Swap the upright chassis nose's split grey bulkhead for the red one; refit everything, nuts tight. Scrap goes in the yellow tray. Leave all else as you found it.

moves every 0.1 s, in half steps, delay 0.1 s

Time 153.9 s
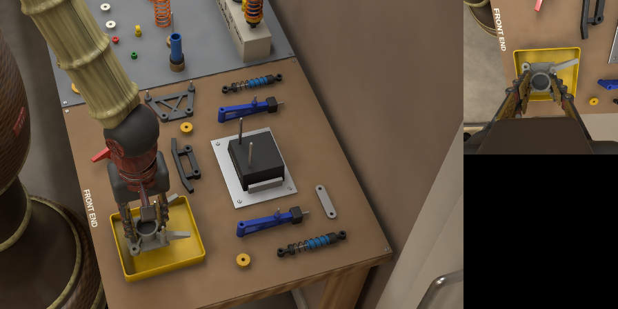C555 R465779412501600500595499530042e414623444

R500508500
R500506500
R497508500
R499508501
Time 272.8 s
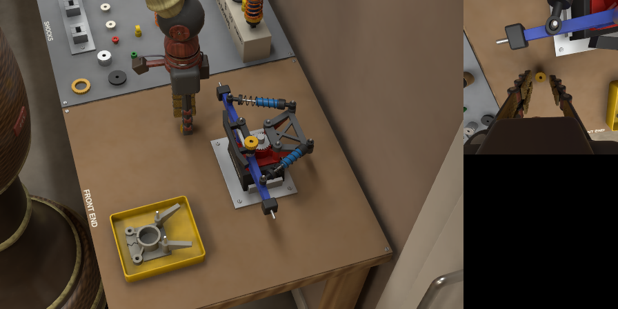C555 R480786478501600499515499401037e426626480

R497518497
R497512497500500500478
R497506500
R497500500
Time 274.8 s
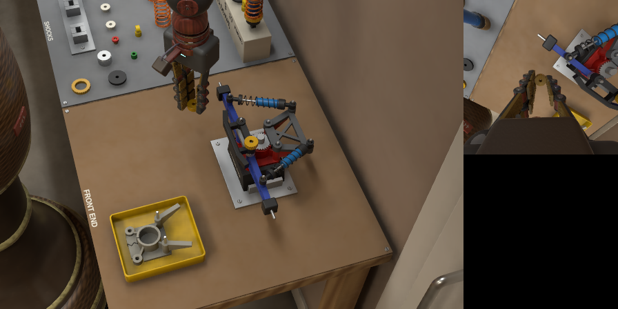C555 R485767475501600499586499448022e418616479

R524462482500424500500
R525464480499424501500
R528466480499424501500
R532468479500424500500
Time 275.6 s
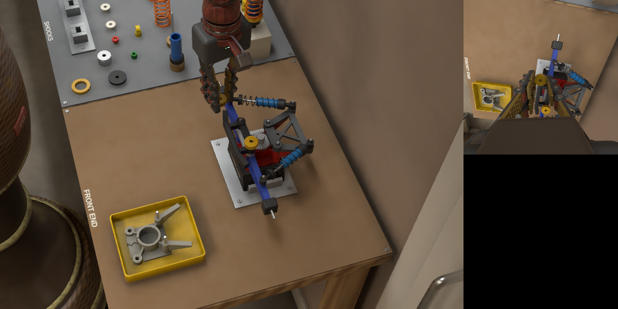C555 R498754467501600499584500555022e420615476

R537502474500452500500
R521512484500470497500
R507510493500486497500
hold
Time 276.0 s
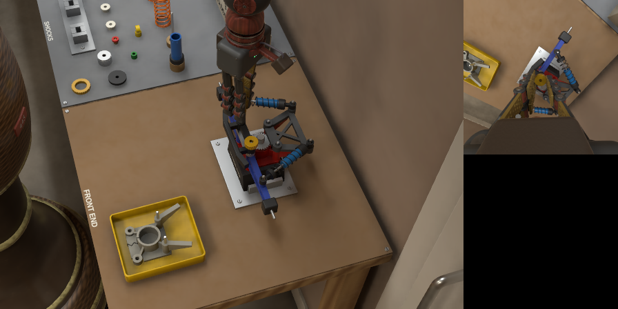C555 R507755462501600499559500581022e425619473

hold
hold
hold
R499500499
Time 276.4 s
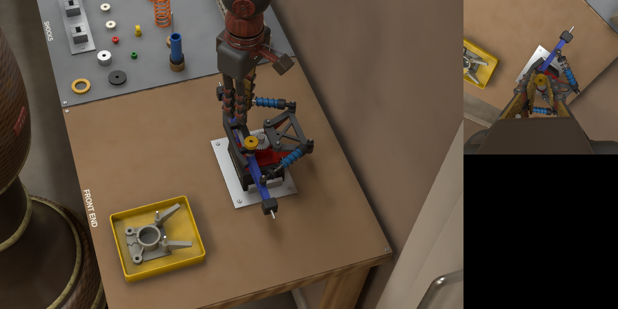C555 R507755462501600499557500582022e425619473

R499504499
R497508497
R497508497
R497508497
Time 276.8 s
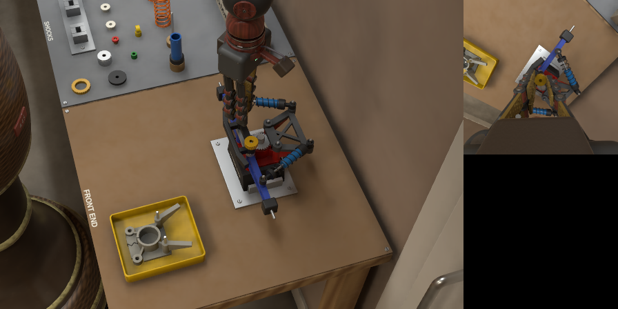C555 R507757461501600499557500582022e426620473

R496508499
hold
hold
R494498500
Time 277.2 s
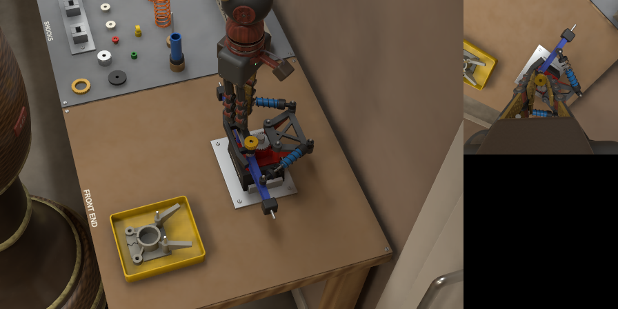C555 R507759461501600499557500582022e427621473

hold
R494498500501504501500
R496498499501538501500
R494498500500580500500
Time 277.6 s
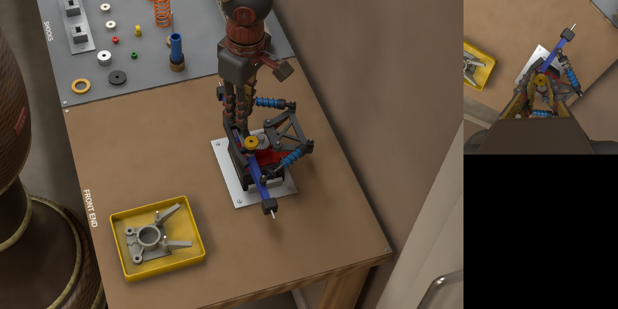C555 R507759461501600500560500580022e427621473

R494498500500606500500
R496498501503612500500
R496498501503614500500
R496498501501614499500
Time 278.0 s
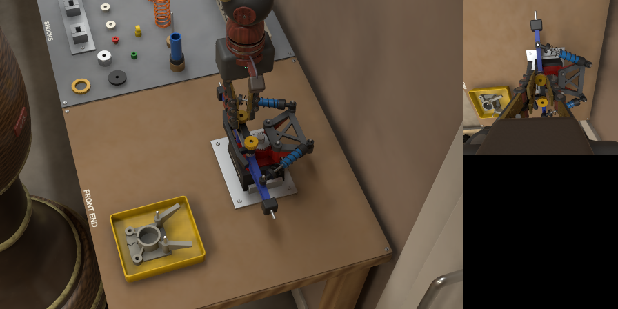C555 R507759461501600500599499516022e427621473

R496498501500614500500
R496498501501614499500
R496498501501614499500
R497498500501612499500
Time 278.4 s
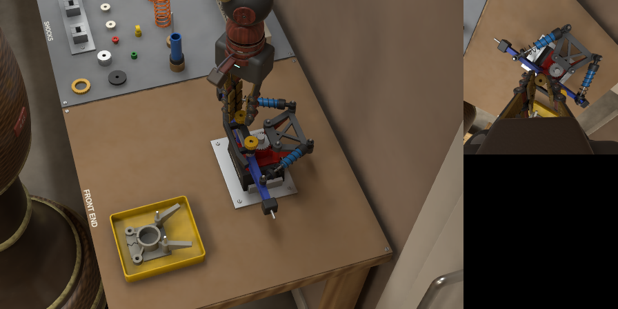C555 R507759461501600500578499437022e427621473

R497498500500612500500
R497498500500614500500
R499498501501614499500
R499498501501612499500
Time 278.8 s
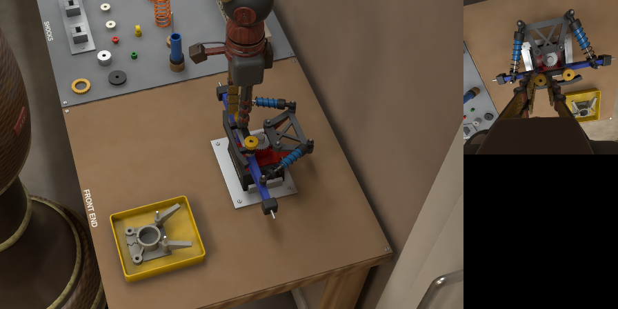C555 R507759461501600500506499400022e427621472

R499498501501612499500
R497498500500614500500
R497498500500614500500
R497498500500612497500
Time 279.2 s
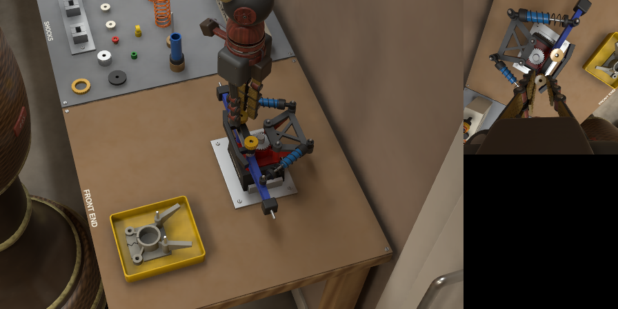C555 R507759461500600500430500429022e427621472

R497498500500612497500
R499498499500614500500
R499498499501614499500
R499498499501612499500
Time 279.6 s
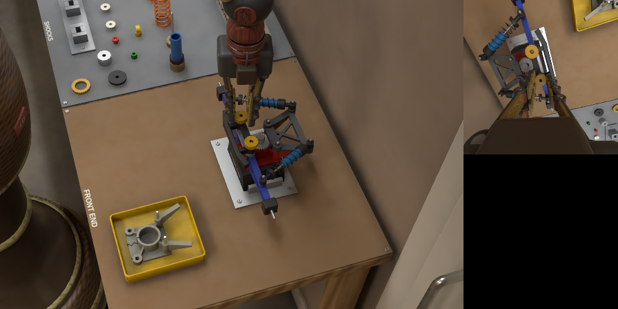C555 R507759461501600500400501504022e427621473

R499498499500600500500
R496496499500584500500
R496494499501574499500
R496494499500572500500
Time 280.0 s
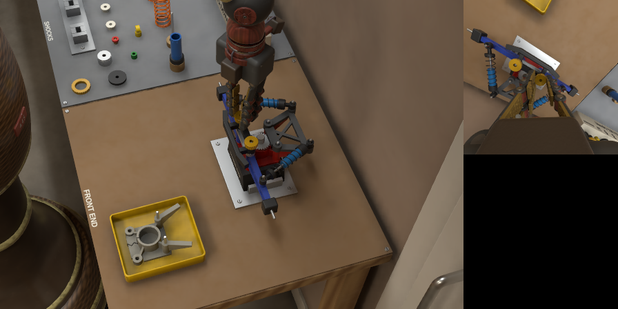C555 R507759461501600500426501567022e427621472

R496492499500572500500
R496490499499570499500
R496490499500548500500
hold
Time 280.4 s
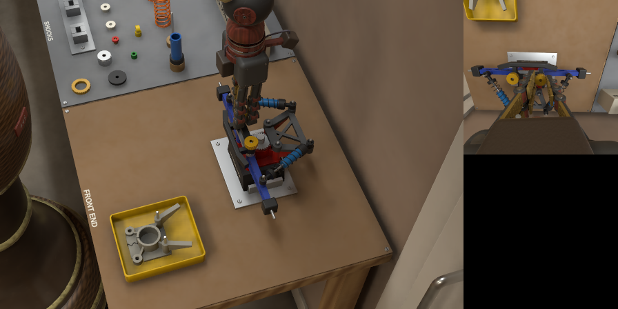C555 R507759461501600500468500595022e427621472

hold
R494492500500500500510
R494496500500500500509
R494496500500498500500
R493496499500490500500
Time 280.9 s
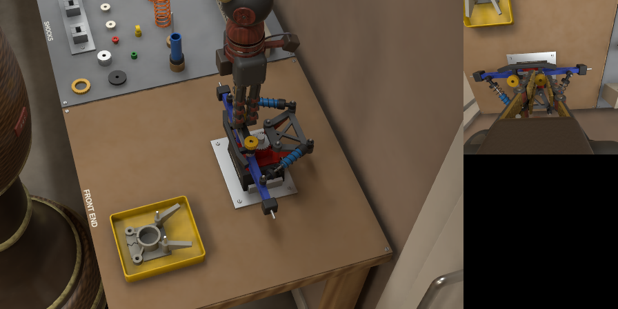C555 R507759461501600500472500596023e427621472

R496496499500452500500
R499496499500410500500
R500498497500390500500
R499498499500388500500
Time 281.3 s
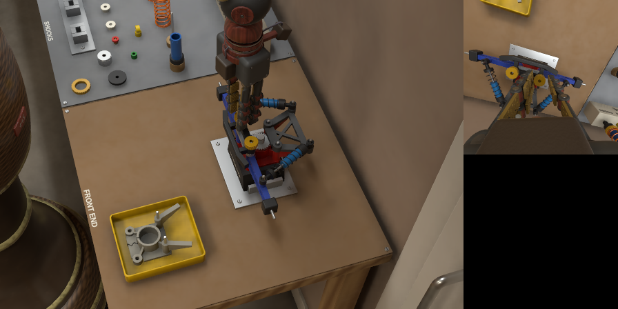C555 R507759462501600500433501575031e426621473

R499496499500388500500
R496496499500386500500
R496496499500386500500
R497496497500388500500
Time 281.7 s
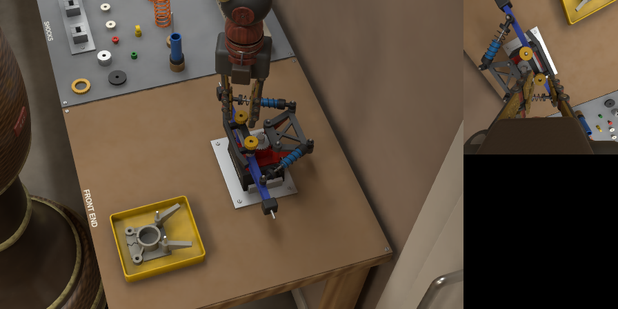C555 R507759462501600500400501501031e427621472

R499496499500388500500
R499498499500386500500
R499498499500386500500
R497496497500388500500
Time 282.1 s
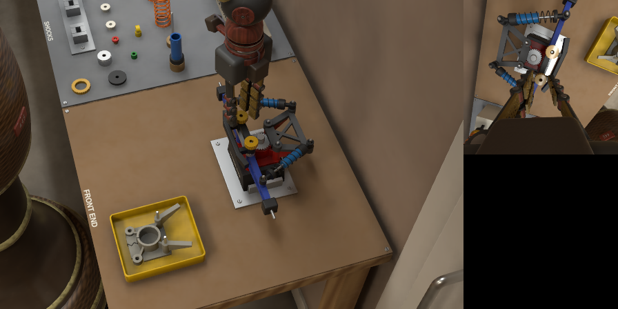C555 R507759462501600500432501426031e427621472

R496496499500388500500
R496496499500388500500
R499496499500386500500
R499496499500386500500
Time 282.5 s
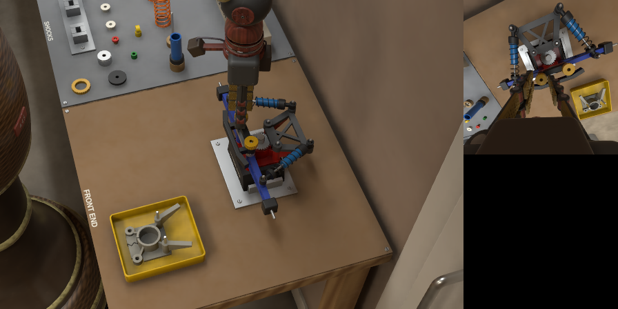C555 R507759462501600500509500400031e427621472

R497498497500388500500
R496498499500388500500
R496496499500386500500
R499496499500386500500
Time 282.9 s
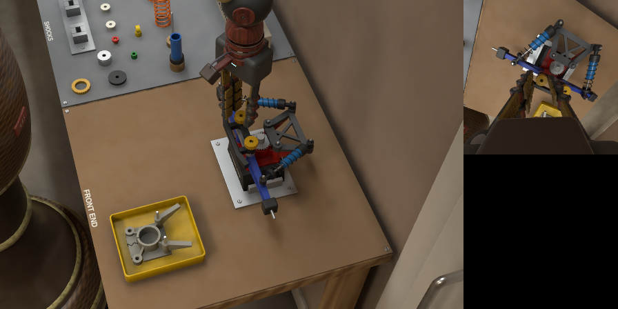C555 R507759461501600500580500440031e427621472

R499496499500388500500
R499498499500388500500
R499496499500388500500
R496496499500388500500
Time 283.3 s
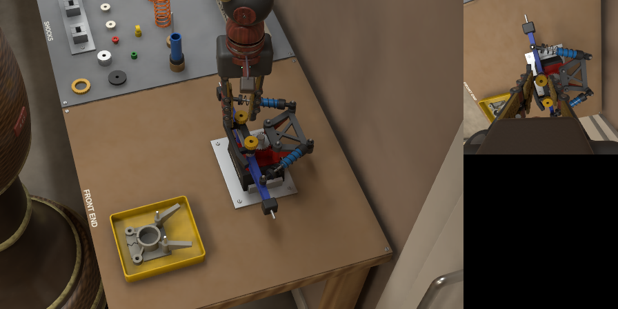C555 R507759461500600500598500519031e427621472

R496496499501386499500
R496498499501394499485
R499496499500434500500
R499496499500474500500
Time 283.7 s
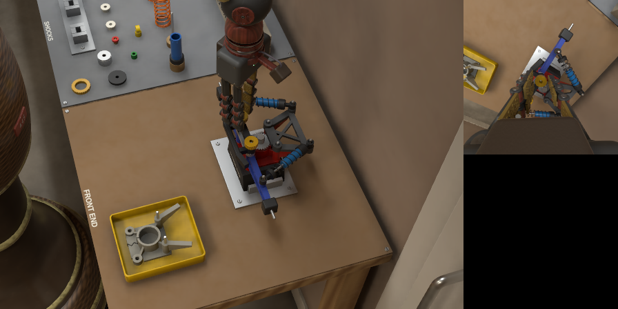C555 R507759461501600500557500582031e427621472

hold
hold
hold
hold
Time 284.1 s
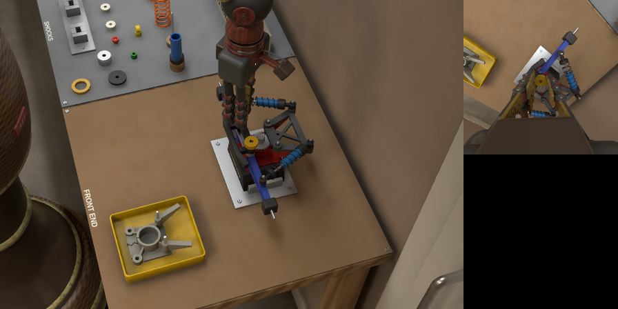C555 R507759461501600500553500585023e427621472

hold
hold
R497496500500546500490
R497496500500594500500
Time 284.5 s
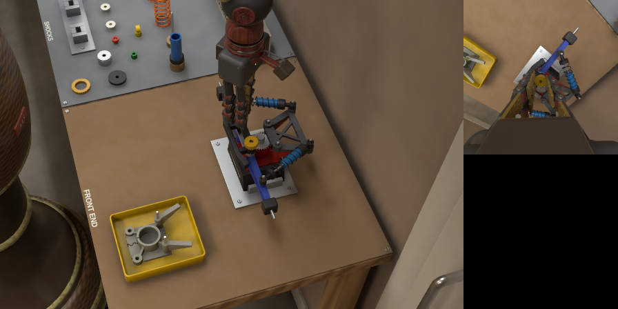C555 R507759461501600500556500583022e427621472

R497496497500612500500
R497496497500612500500
R496498499500614500500
R494498497500614500500
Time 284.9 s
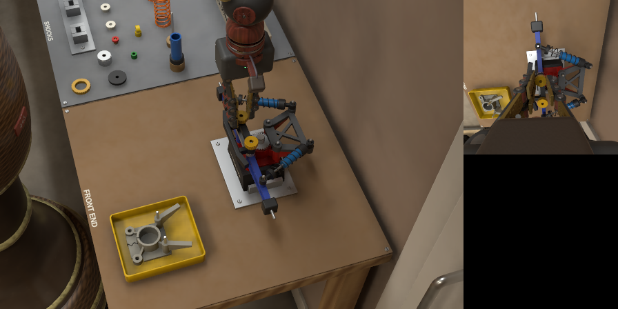C555 R507759462501600500599499516022e427621472

R494498497500614500500
R494498497500614500500
R493498499500612500500
R493498499500612500500
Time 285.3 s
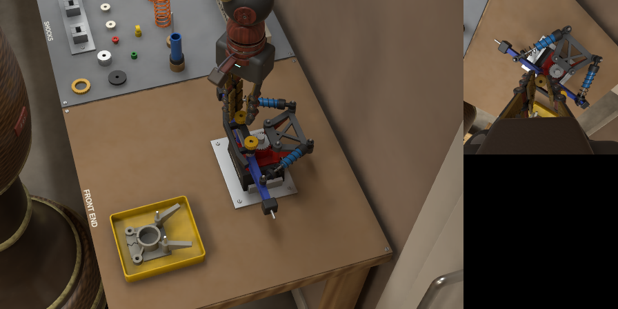C555 R507759462501600500578499437022e427621472

R493498499500614500500
R493498499500614500500
R492498500500614500500
R492498500500614500500
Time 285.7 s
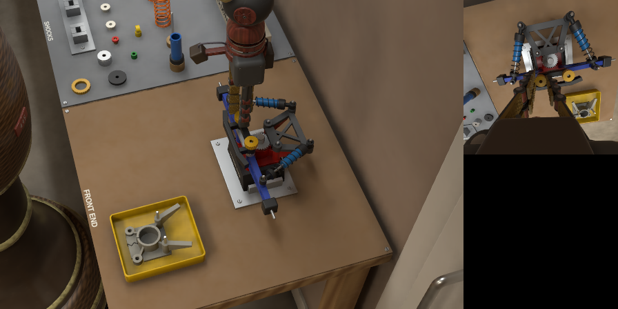C555 R508759461501600500506500400022e427621472

R492498500501614501500
R492498500501612501500
R492498503501612501500
R492498503501614501500
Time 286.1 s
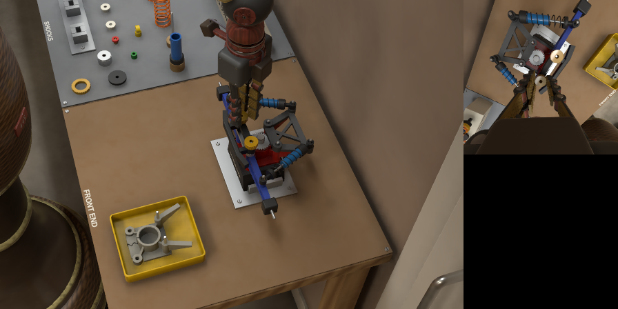C555 R507759461501600499430500429022e427621472

R492498503500614500500
R493498504501612499500
R494498503503612500500
R494498503503614500500
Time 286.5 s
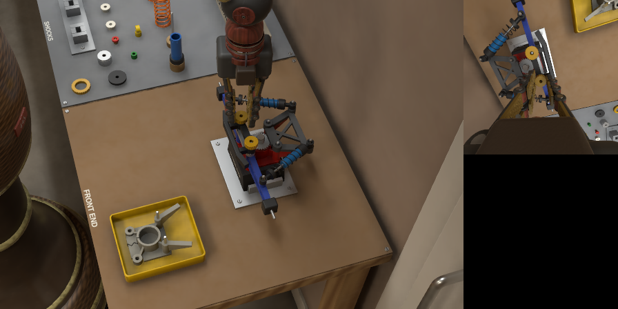C555 R507759461501600499400501504022e426621473

R494498503500614500500
R496498504500614500500
R497498503501614499500
R497498503501604499510
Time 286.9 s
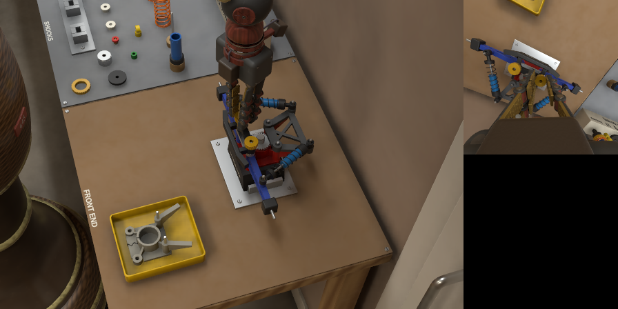C555 R507759461501600499437501577022e427621473

R497498503501566499509
hold
hold
R497496500500490500500
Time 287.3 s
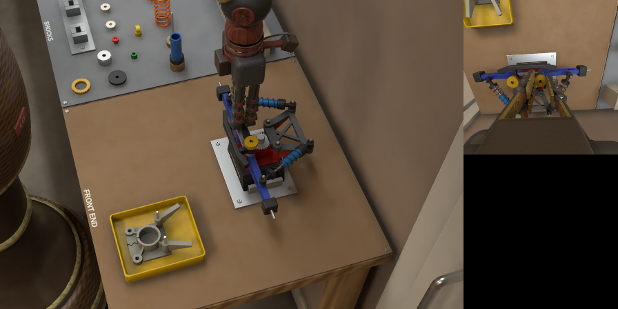C555 R507759461501600500472501596027e427621473

R499496499500452500500
R497496497500412500500
R497498497500392500500
R497496497500388500500
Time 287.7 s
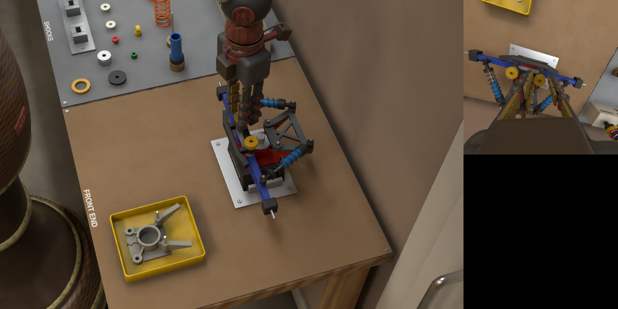C555 R507759462501600499434501575031e427621473

R499496499500388500500
R499496499500388500500
R497498500500386500500
R496496499500386500500
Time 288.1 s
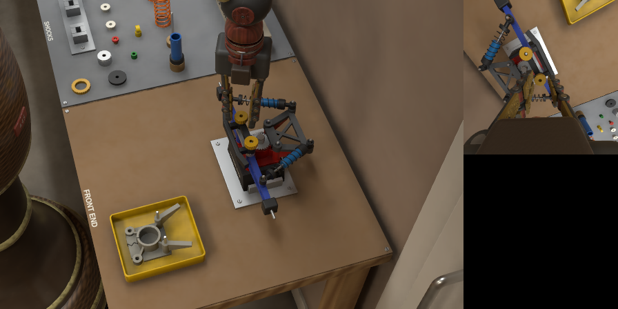C555 R507759462501600500400501502031e427621473

R497496497500388500500
R497496497500388500500
R499498499499388501500
R499496499499388501500
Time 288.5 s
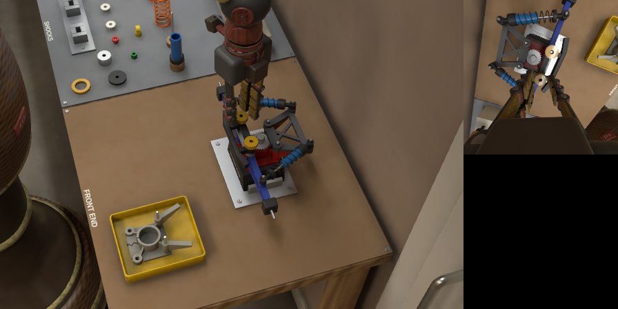C555 R507759461501600500432501427031e427621472

R499496499500388500500
R496496499500386500500
R496498499500386500500
R497498497500388500500
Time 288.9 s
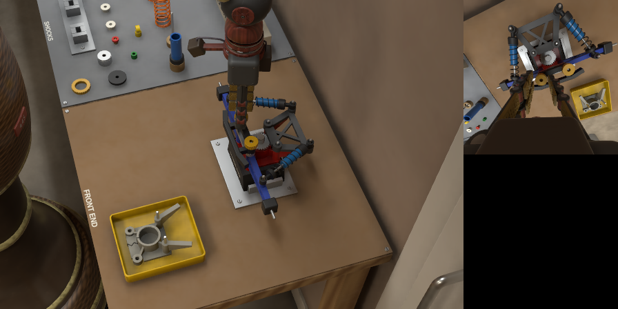C555 R507759462501600500508499400031e427621473

R497498497500388500500
R499496499500388500500
R497496500500388500500
R497496500500388500500
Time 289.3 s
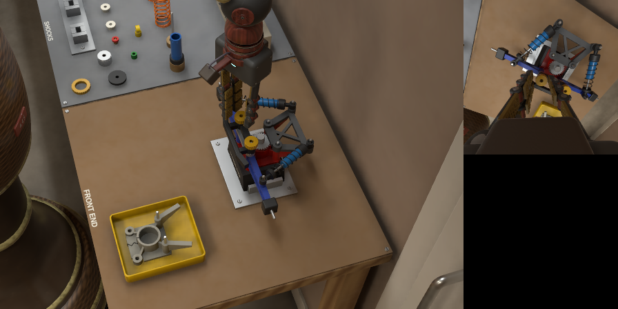C555 R507759461501600500579499439031e427621472

R496496499499388501500
R497496497500388500500
R499498499500386500500
R499498499500386500500
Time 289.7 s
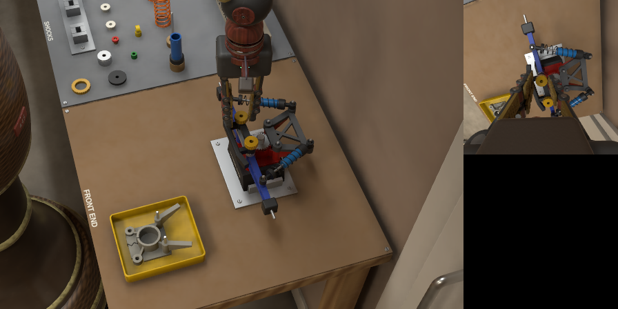C555 R507759461501600500599499517031e427621472

R499496499500388500500
R497496497500396500484
R496496499500434500500
R496496499500474500500
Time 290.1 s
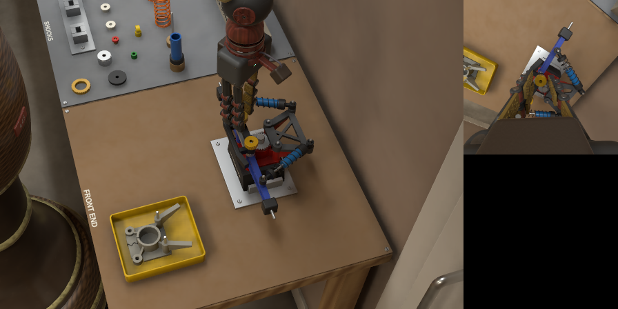C555 R507759461501600500558500581031e427621473

hold
hold
hold
hold
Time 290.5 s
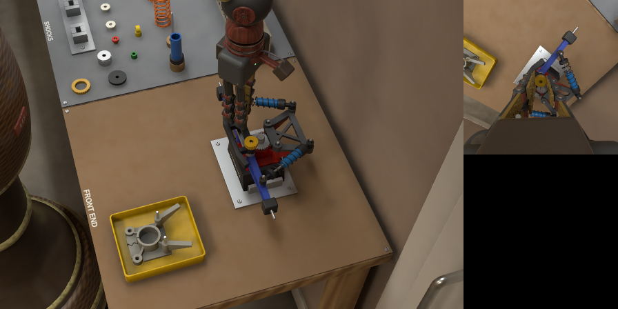C555 R507759462501600500554500584022e427621473

hold
R497498497500500500490
R497498497500508500500
R497498497501546499500
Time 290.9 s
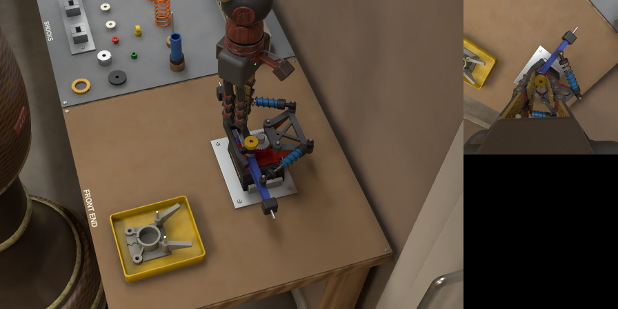C555 R507759462501600500555500584022e427621473

R497498497501588499500
R497498497500610500500
R497498497500614500500
R494498497500614500500
